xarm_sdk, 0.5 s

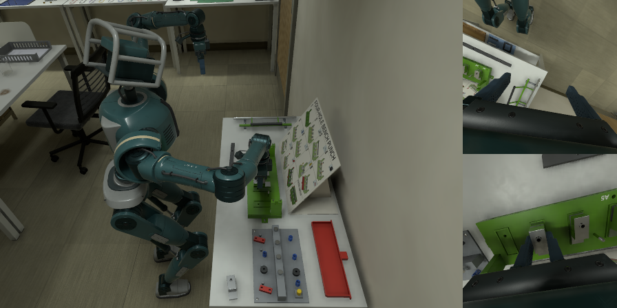R 454 -169 66, 0 0 -100, 21 98 0, 26. L 304 321 356, 0 0 -100, 0 100 0, 110. Base. Camera 217 -1004 1007, 11 73 -67, 98 -19 -4
right.set_servo_cartesian([453.5, -169.4, 65.5, 179.9, 0.0, 168.1])
right.set_gripper_position(200)
left.set_servo_cartesian([304.4, 320.7, 355.9, 180.0, 0.0, -180.0])
left.set_gripper_position(850)
base.move(0.0, 0.0, 0.0)

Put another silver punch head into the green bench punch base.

right.set_servo_cartesian([453.5, -169.6, 62.4, 180.1, 0.1, 168.0])
right.set_gripper_position(137)
left.set_servo_cartesian([304.3, 320.8, 355.9, 180.0, 0.0, -180.0])
base.move(-0.1, -0.2, 0.0)
